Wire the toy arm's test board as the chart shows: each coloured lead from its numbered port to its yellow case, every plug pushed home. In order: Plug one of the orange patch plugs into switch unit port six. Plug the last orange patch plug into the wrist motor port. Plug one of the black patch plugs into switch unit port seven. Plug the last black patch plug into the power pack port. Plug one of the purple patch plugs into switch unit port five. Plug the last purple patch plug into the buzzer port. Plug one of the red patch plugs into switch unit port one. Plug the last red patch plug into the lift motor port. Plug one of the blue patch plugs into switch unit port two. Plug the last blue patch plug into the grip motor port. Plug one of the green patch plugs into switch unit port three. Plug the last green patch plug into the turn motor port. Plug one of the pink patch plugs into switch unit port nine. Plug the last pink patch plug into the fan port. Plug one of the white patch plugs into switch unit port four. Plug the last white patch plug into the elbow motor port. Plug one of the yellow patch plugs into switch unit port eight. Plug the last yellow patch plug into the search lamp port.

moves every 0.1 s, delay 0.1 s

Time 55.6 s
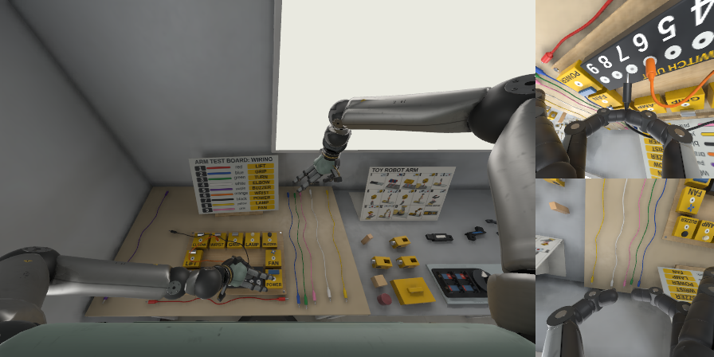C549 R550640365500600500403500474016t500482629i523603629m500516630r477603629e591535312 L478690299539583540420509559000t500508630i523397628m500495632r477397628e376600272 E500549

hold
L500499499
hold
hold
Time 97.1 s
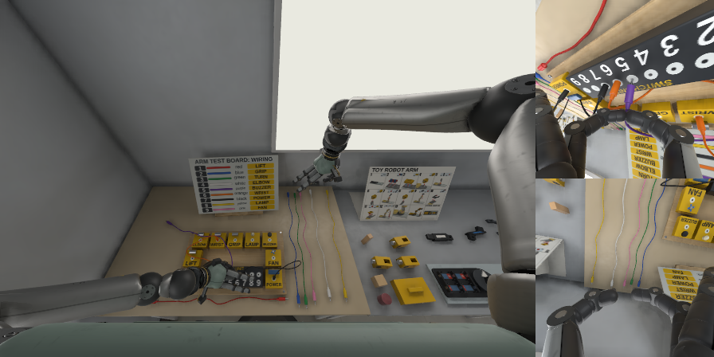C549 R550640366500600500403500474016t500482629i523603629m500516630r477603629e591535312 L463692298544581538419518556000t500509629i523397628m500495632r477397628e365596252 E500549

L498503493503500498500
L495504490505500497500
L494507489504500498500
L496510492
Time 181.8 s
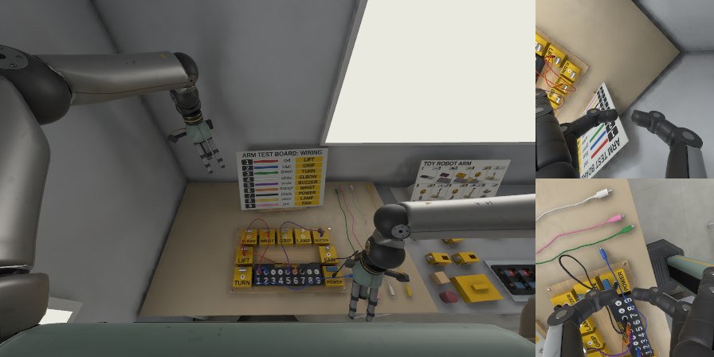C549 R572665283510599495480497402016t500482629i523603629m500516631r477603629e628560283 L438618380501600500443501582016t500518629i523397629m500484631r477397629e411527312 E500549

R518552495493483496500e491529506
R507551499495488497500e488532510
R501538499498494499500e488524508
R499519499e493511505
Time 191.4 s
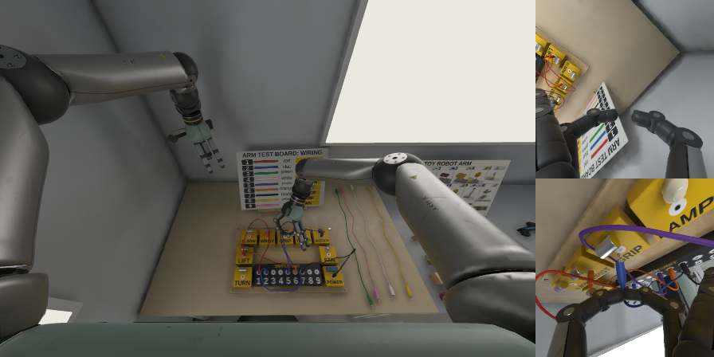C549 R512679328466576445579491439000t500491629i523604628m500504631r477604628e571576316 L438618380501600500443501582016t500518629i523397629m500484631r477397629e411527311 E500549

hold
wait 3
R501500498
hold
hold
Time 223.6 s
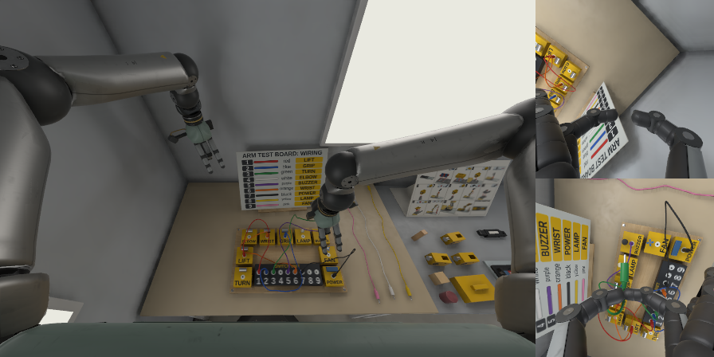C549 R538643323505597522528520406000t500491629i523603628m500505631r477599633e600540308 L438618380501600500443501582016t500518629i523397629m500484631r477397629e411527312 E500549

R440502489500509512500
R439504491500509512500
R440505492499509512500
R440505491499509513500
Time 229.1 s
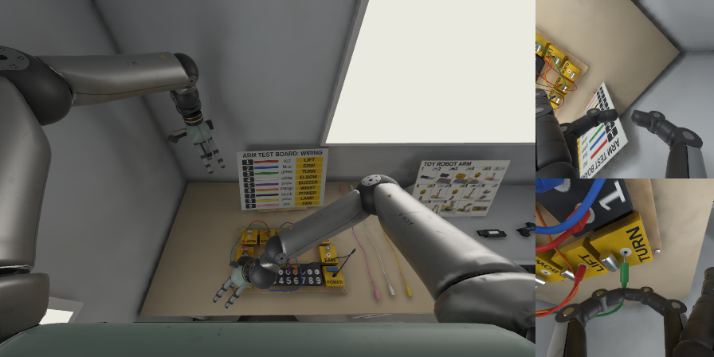C549 R466682295453585524465506407000t500491629i523603628m500505631r477603629e565590313 L438618380501600500443501582016t500518629i523397629m500484631r477397629e411527312 E500549

R503500498
R506499496
R509498495
R510498495
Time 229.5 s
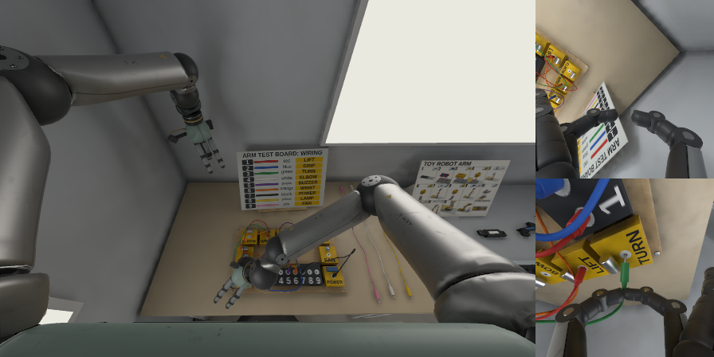C549 R467683294453585523465506406000t500491629i523603628m500506631r477603629e565590312 L438618380501600500443501582016t500518629i523397629m500484631r477397629e411527312 E500549

R510499495
R507500496
R504501498
hold
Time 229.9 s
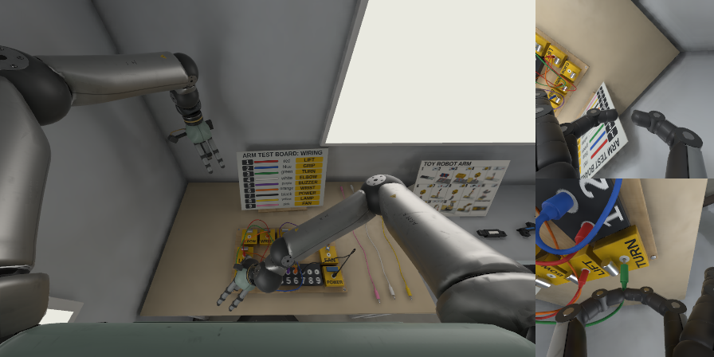C549 R470682292453585523465506406000t500491629i523603628m500506631r477603629e568590312 L438618380501600500443501582016t500518629i523397629m500484631r477397629e411527312 E500549

hold
R505502497501500502500
R509503495502500503500
R510506495
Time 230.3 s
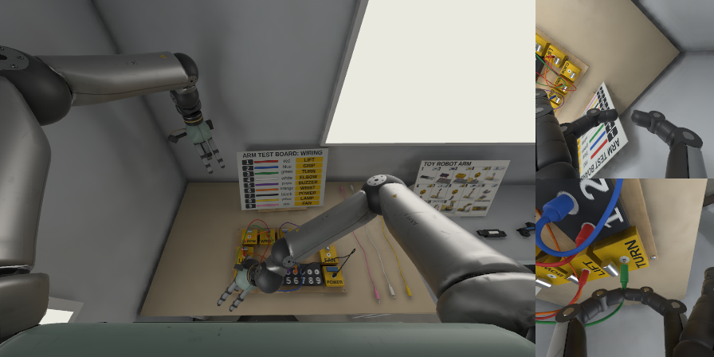C549 R471682292452584524465507406000t500491629i523603628m500505631r477603628e569590312 L438618380501600500443501582016t500518629i523397629m500484631r477397629e411527312 E500549

R507508498
R503509499r500502498
R501510500e505509495
R501511501e507512493
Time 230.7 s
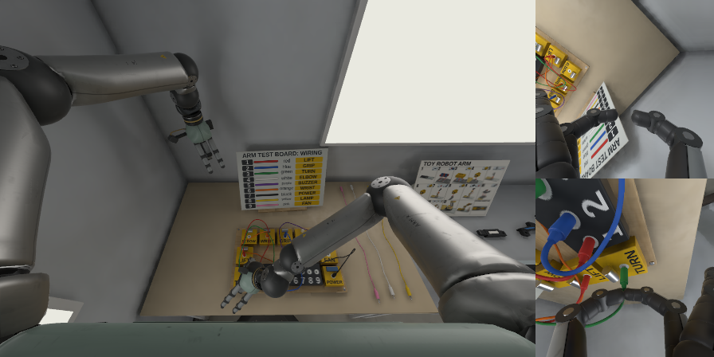C549 R473683291450583525465507407000t500491628i523603628m500506630r477603628e571590312 L438618380501600500443501582016t500518629i523397629m500484631r477397629e411527312 E500549

R501511501e506512493
R501511501
R501510501
hold
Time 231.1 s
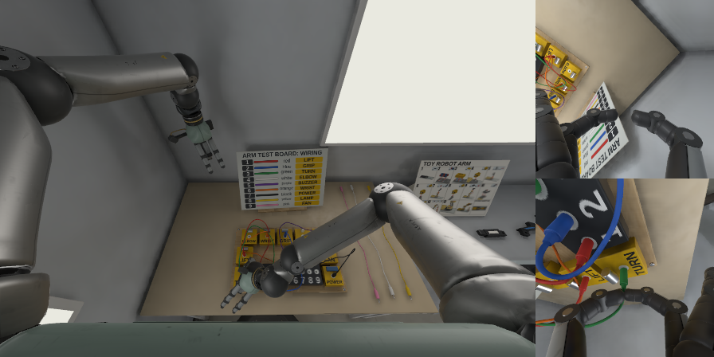C549 R473685291450583525465507407000t500491628i523603628m500506630r477604628e573594310 L438618380501600500443501582016t500518629i523397629m500484631r477397629e411528312 E500549

R500505500
hold
hold
R500502500t500498502i500499501m500503501r500499500
R501500499t500494502m500509501
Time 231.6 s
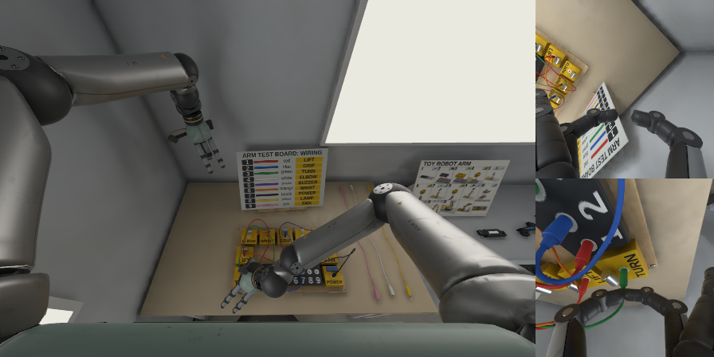C549 R472685291450583525465507407000t500491628i523603628m500506630r477604628e573594309 L438618380501600500443501582016t500518629i523397629m500484631r477397629e411527312 E500549

R501499499t500489502m500513501r500501499
R500498499500500501500t500489501m500511500r500502498
R500497499t500495500m500504500
R502494499r500503497
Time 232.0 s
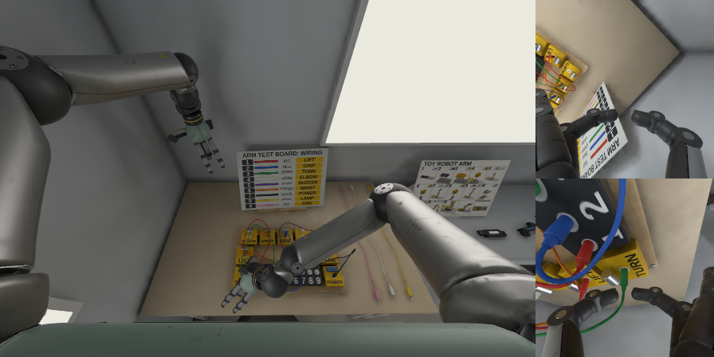C549 R473685291450583525465507407018t500481630i523603629m500517631r477600631e574594309 L438618380501600500443501582016t500518629i523397629m500484631r477397629e411527312 E500549

R511481505496499500500t500501499
R522468513492498500500t500501500m500499500
R530459521488497500500t500501500e537452508
R533455525486498500500e537446505
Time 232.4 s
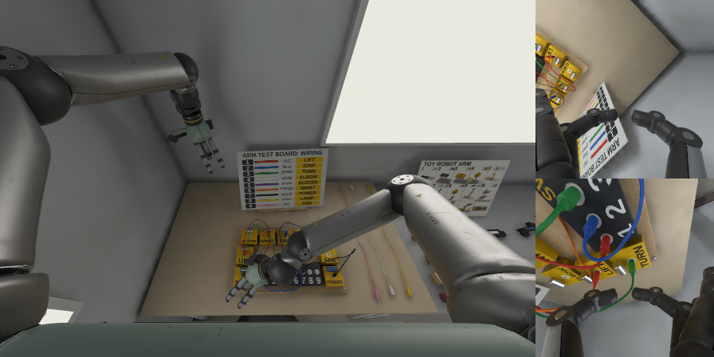C549 R479675294450585517467499406017t500482629i523602629m500517631r477600632e581587310 L438618380501600500443501582016t500518629i523397629m500484631r477397629e411527312 E500549

R535454520487503499500e536449499
R538458510487508498500
R548473500486512497500
R558489493485515496500
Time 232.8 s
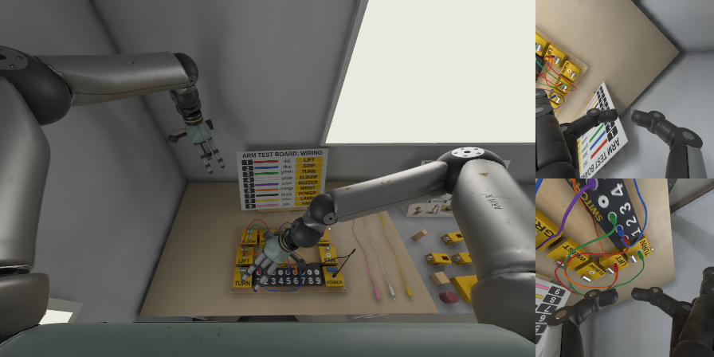C549 R495657301451587504461482410016t500482629i523602629m500516630r477600632e597567310 L438618380501600500443501582016t500518629i523397629m500484631r477397629e411527312 E500549

R563499489484516496500
R563502488484516496500e546488461
R563503488484516495500
R562502489485516494500
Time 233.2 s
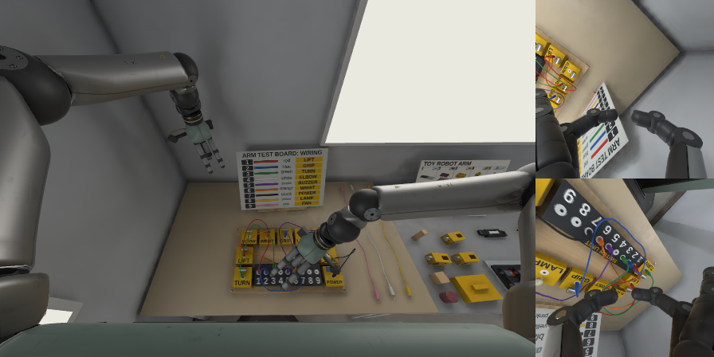C549 R521656297456590494440466428016t500482629i523602629m500516630r477600632e618561295 L438618380501600500443501582016t500518629i523397629m500484631r477397629e410527312 E500549

R562503488485516493500
R562503488485517493500
R562503489486517493500e522492460
R562503489486516492500
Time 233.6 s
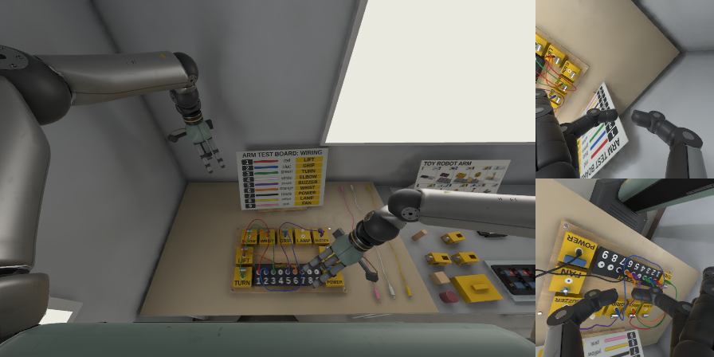C549 R549658292462591484421459454016t500482629i523602629m500516630r477600632e633558275 L438618380501600500443501582016t500518629i523397629m500484631r477397629e411527312 E500549

R562503489486516491500
R561503488486516491500
R562504489487516491500
R561507490487516490500
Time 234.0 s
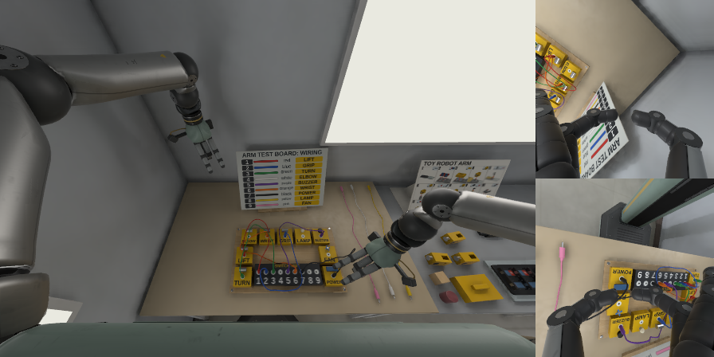C549 R576659287467591474409462483016t500482629i523602629m500516630r477600632e640556258 L438618380501600500443501582016t500518629i523397629m500484631r477397629e411527312 E500549

R557518490487516489500
R548532491488516489500
R531548494488515489500
R514556498490513489500
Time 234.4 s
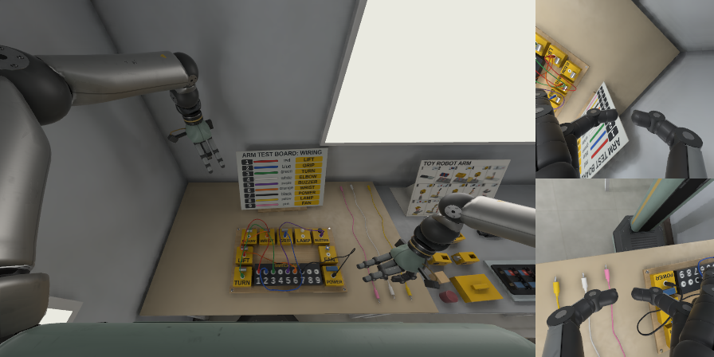C549 R598670284472589465404475513016t500482629i523602629m500516630r477600632e641558254 L437618380501600500443501582016t500518629i523397629m500484631r477397629e410527312 E500549

R503553500494508492500
R499544499497505495500e486526525
R499525498
R499507498500501499500
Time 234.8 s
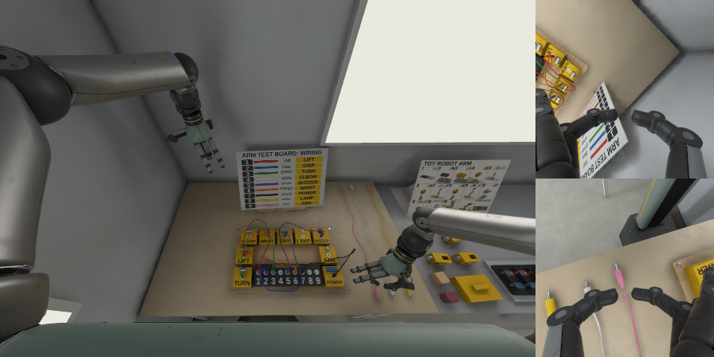C549 R600691283476588459404486526016t500482629i523602629m500516630r477600632e635567268 L437618380501600500443501582016t500518629i523397629m500484631r477397629e411527311 E500549

hold
hold
hold
hold
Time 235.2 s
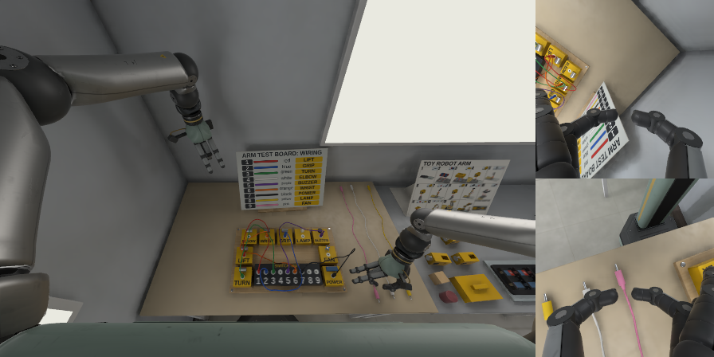C549 R600692283477588459404487526016t500482629i523602629m500516630r477600632e634569270 L437618380501600500443501582016t500518629i523397629m500484631r477397629e410527312 E500549

hold
hold
R499499499
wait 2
R498508501500500499500
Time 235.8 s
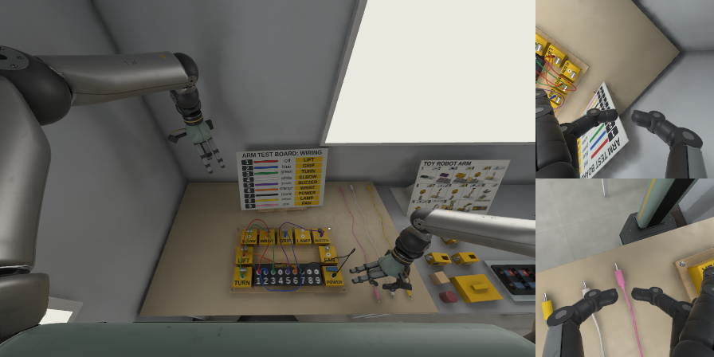C549 R600692283477588459404487526016t500482629i523602629m500516630r477600632e634569270 L437618380501600500443501582016t500518629i523397629m500484631r477397629e410527312 E500549

R497517502501500498500
R497519502
R498516501500500499500
R499513500
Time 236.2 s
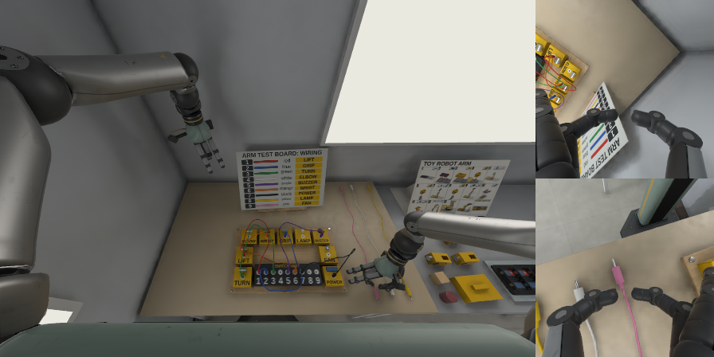C549 R600698284478589460404488526016t500482629i523602629m500516630r477600632e632572273 L437618380501600500443501582016t500518629i523397629m500484631r477397629e411527312 E500549

R500510499
hold
R498502500
R498502500t500499502
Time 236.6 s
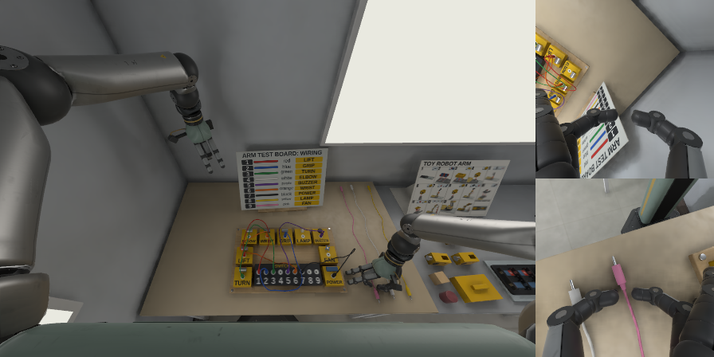C549 R600701285479589459404489526015t500483627i523602629m500516630r477600632e630575275 L438618380501600500443501582016t500518629i523397629m500484631r477397629e411527312 E500549

Rt500499503
Rt500498503
Rt500498504
Rt500499503m500498500r500503498
R498500501t500503502m500495500
R497498501
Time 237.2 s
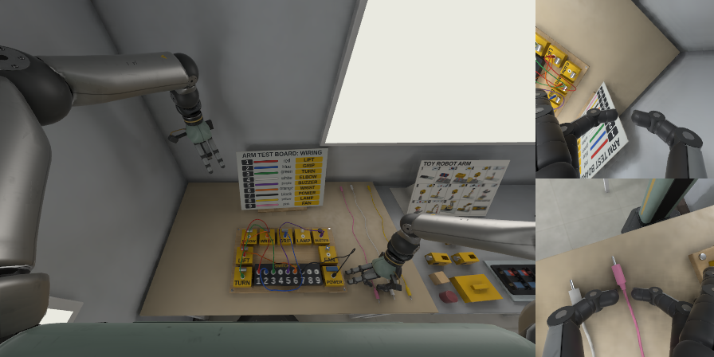C549 R600701285479589459404489526014t500483627i523602629m500515630r477601631e630575275 L438618380501600500443501582016t500518629i523397629m500484631r477397629e411527312 E500549

Rt500503501m500495500
R498500499t500503501m500495500
Rt500503500m500495500
Rt500503501m500495500
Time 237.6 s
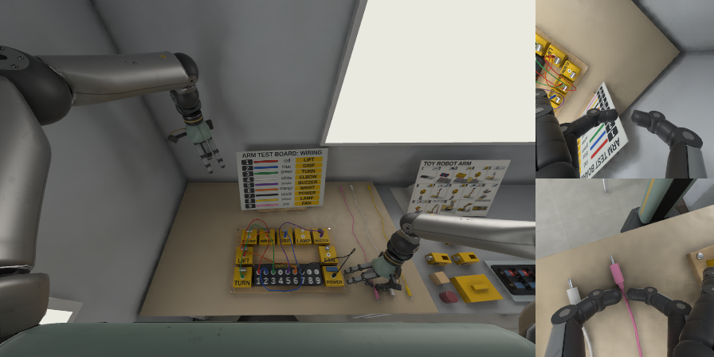C549 R599701285479589459404489526004t500487628i523602629m500509631r477602629e630575275 L438618380501600500443501582016t500518629i523397629m500484631r477397629e411527312 E500549

Rt500503500m500495500
R499499500t500504500m500495500
R499496500t500499500m500495499
R499491500t500500499m500498499
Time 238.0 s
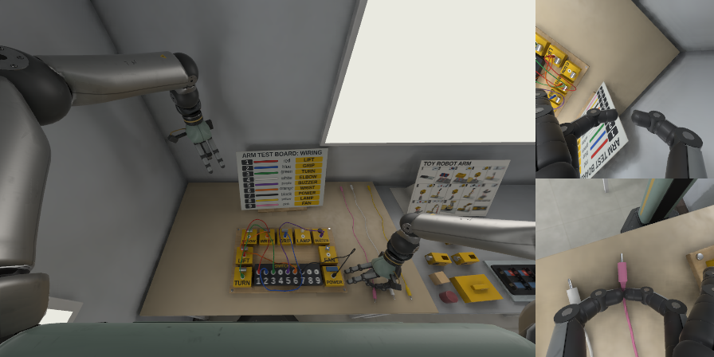C549 R599701285479589459404489526000t500489629i523602629m500506632r477602629e630575275 L437618380501600500443501582016t500518629i523397629m500484631r477397629e410527312 E500549

R499482502t500506496i500497503m500489493r500497503
R499475505t500510494i500494505m500485489r500494505
R499471509t500508496i500494505m500488492
R499472510i500494505r500494505
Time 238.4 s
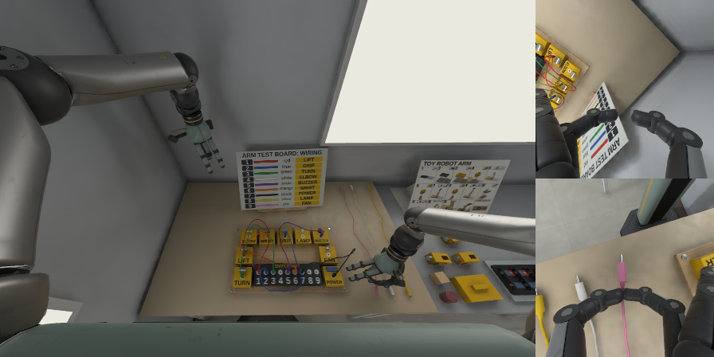C549 R599693287479589460404489526000t500489629i523599632m500504631r477599632e632571273 L437618380501600500443501582016t500518629i523397629m500484631r477397629e410527312 E500549

R499478509t500509495i500494505m500487491r500494505e500488504
R499486507t500508496i500493505m500488492r500493505e499493504
R499493503i500493505r500493505e499499502
Rt500508495e498500504
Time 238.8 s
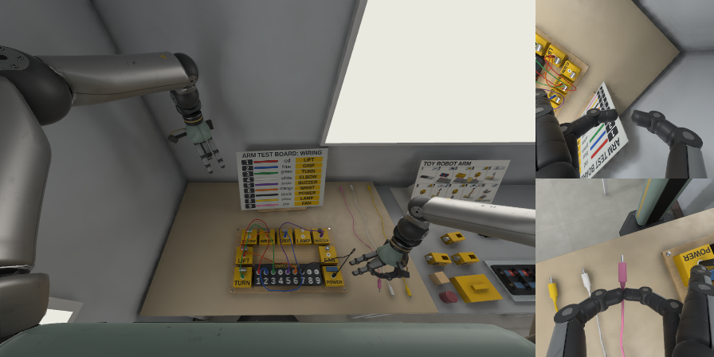C549 R599685291479589460404489526000t500490629i523591638m500504631r477591638e633566272 L438618380501600500443501582016t500518629i523397629m500484631r477397629e411527312 E500549

Ri500495503r500495503
Ri500497502r500497502
R499499499
Ri500498501r500498501
Ri500508494r500508494
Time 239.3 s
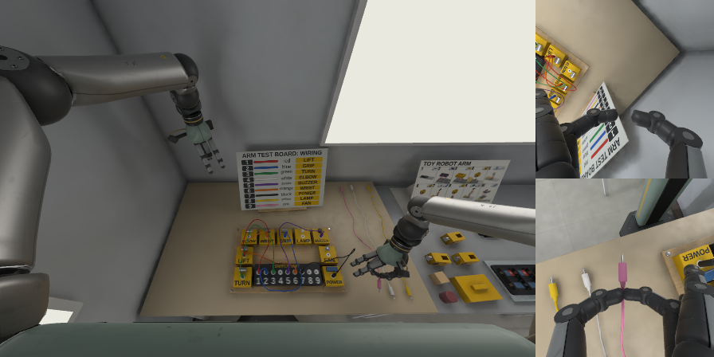C549 R599685291479589459404489526000t500490629i523587641m500504631r477587641e633566272 L438618380501600500443501582016t500518629i523397629m500484631r477397629e410527312 E500549

Ri500510493r500510493
Ri500512492r500512492
Ri500511491r500511491
hold
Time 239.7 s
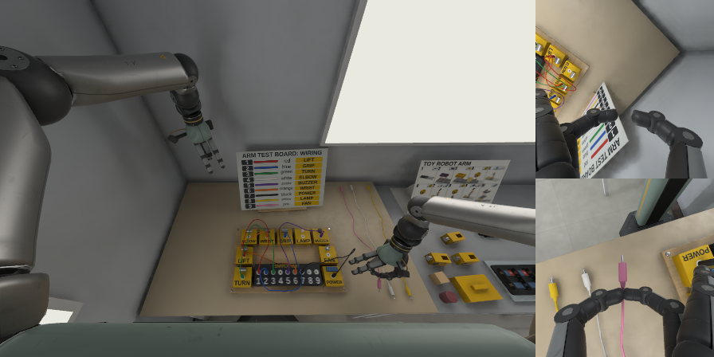C549 R599685291478589459404489526000t500490629i523597634m500504631r477597634e633566272 L437618380501600500443501582016t500518629i523397629m500484631r477397629e410527312 E500549

Ri500505495r500505495
Ri500505495r500505495
hold
Ri500505495r500505495
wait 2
R502481502507496502500i500505495r500505495
R504463505514492504500
R507450507521488506500
R507445508524484506500i500505495r500505495
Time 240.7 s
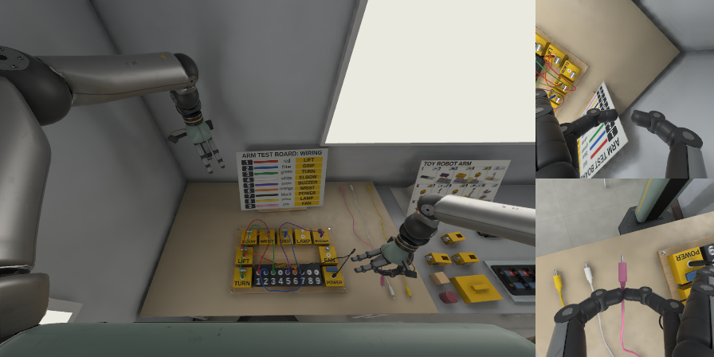C549 R600678292478592467403484519000t500490629i523600632m500504631r477600632e637562263 L438618380501600499443501582016t500518629i523397629m500484631r477397629e410527311 E500549

R506444512525483505500
R505444518526483504500i500505495r500505495
R503447523526483502500i500505495r500505495
R502449527526483501500i500505495r500505495e498503460
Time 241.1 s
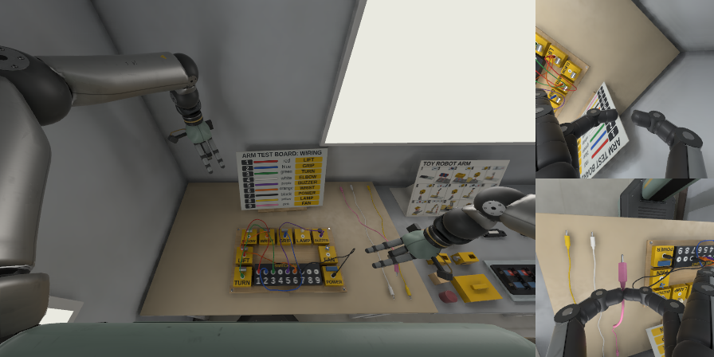C549 R603654299475597497404475487000t500490629i523601631m500504631r477601631e643556236 L437618380501600500443501582016t500518629i523397629m500484631r477397629e410528313 E500549

R501452530526483499500i500505495m500487491r500505495e496507467
R500453533527484498500
R499454533527484496500
R499455533526485495500
